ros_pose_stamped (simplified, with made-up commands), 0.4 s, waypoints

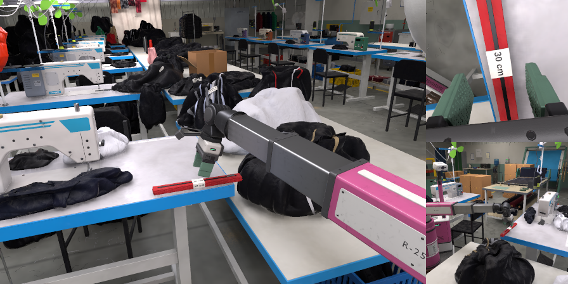R 329 787 65, -22 24 -94, 73 68 0, 63. Camera -480 304 523, 82 44 -36, 46 -89 -3
pose: {position: {x: 0.3286, y: 0.7871, z: 0.0655}, orientation: {x: -0.393, y: -0.904, z: -0.068, w: 0.152}}
gripper: {position: 0.0630}

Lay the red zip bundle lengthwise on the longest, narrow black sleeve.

pose: {position: {x: 0.3238, y: 0.7965, z: 0.0376}, orientation: {x: -0.393, y: -0.904, z: -0.067, w: 0.152}}
gripper: {position: 0.0560}
